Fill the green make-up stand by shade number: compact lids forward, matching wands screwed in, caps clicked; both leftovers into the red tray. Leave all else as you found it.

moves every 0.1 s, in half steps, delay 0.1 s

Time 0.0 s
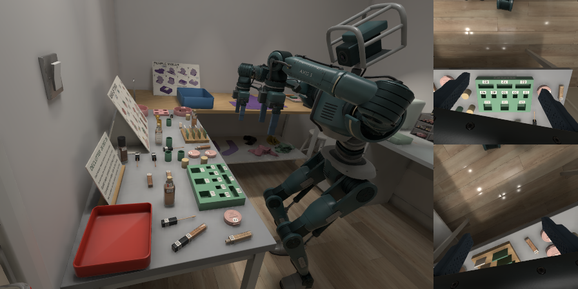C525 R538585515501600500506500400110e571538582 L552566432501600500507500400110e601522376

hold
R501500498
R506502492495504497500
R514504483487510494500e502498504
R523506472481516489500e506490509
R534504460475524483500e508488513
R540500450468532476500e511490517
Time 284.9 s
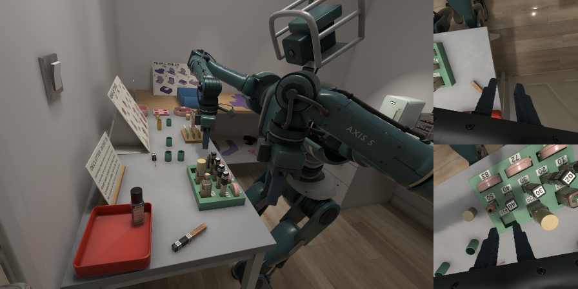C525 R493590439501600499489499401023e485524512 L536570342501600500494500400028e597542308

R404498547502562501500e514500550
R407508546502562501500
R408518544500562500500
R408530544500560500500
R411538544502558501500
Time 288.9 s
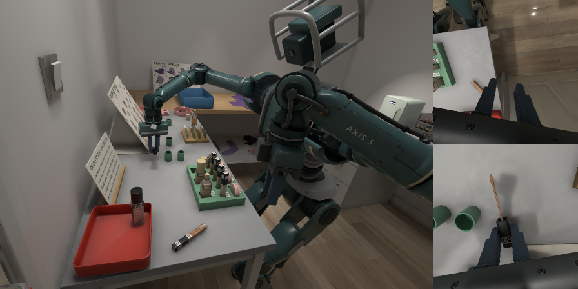C525 R446615461501600500420500440017e485538522 L536570342501600500494500400028e597542308

R509490475501396498500e494502484
R507490476500396500500e494500484
R507490476500396500500e496500488
R509488475500396500500e496498485
R509490475500396500500e496500485
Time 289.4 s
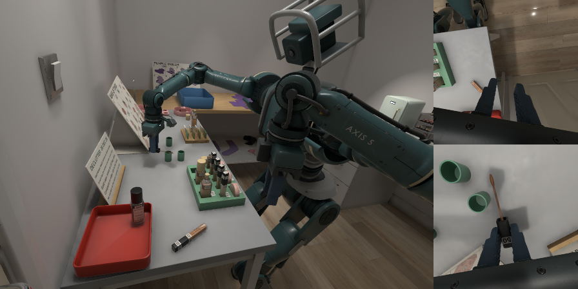C525 R449612454501600500513500401017e483538518 L536571342501600500494500400028e597542308

R508490474500396500500e496500485
R508490477500396500500e493502481
R508490477500394500500e495498482
R508490474500394500500
R507490476500396500500
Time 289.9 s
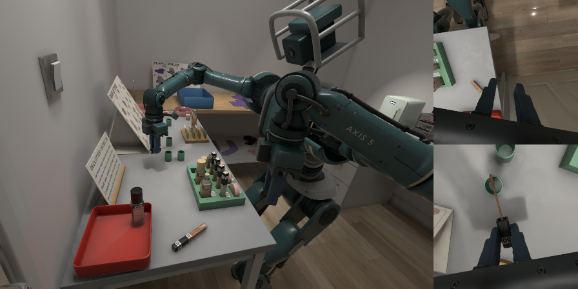C525 R451609447501600500590500456017e482538514 L536571342501600500494500400028e597543308

R508492477500396500500
R508496477500402500500e494500479
R507512483500430500500
R501528491500462500500
R499524497500484500500
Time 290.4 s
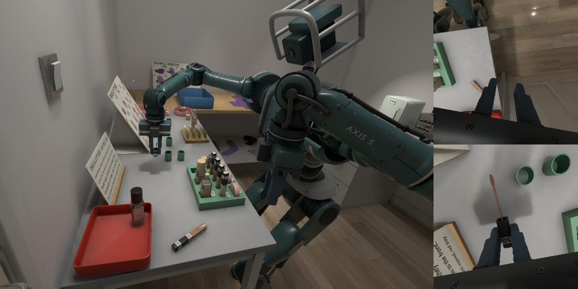C525 R453610442500600501597499525017e481540510 L536570342501600500494500400028e597542308

hold
hold
R502512501
R500528500
R500548500
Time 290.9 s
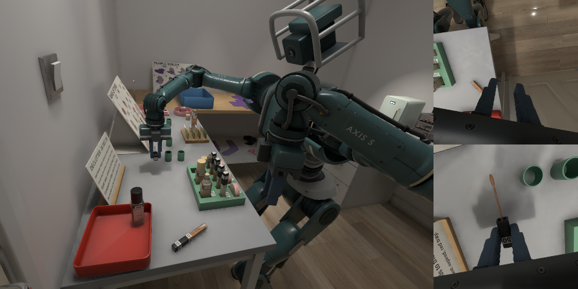C525 R453615442500600501596500529017e481542510 L536570342501600500494500400028e597542308

R500558500
R502552501
R500536500
R500518500
hold
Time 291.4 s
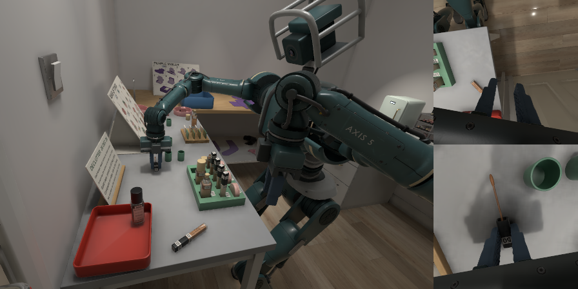C525 R453626442500600501596499529017e480548508 L536570342501600500494500400028e597542308

hold
R500500500500500500510
hold
hold
hold
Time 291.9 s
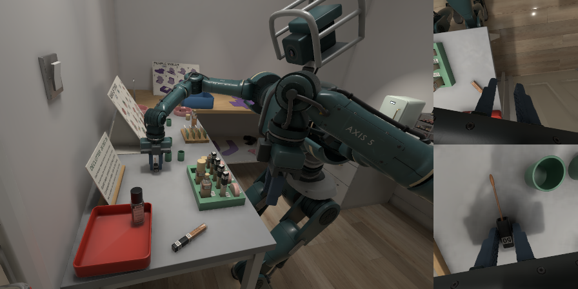C525 R453626442500600501596500529027e480548508 L536570342501600500494500400028e597542308

R500492500
R500478500e500482500 Le500502500
R500454500
R500430500
R500426500
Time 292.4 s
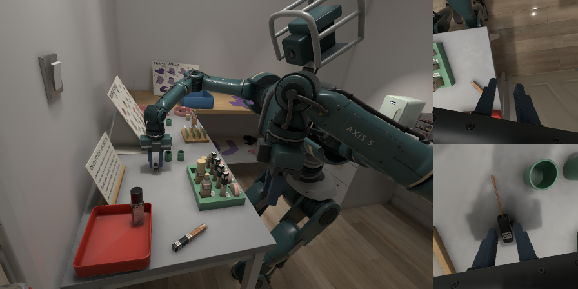C525 R453616442500600500596500529027e481543510 L536571342501600500494500400028e597542308

R500444500
R500468500
hold
R500498500
hold
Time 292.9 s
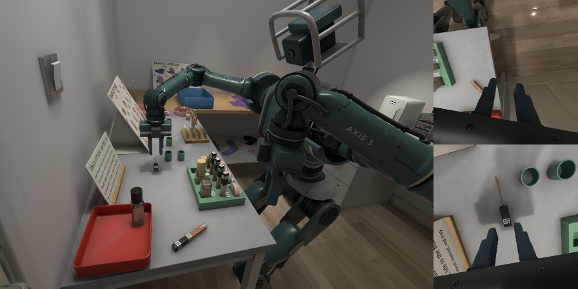C525 R453608442500600501596500529027e481540510 L536570342501600500494500400028e597542308

hold
B498500495
B491499482
B481498464
B473497449
B469497440
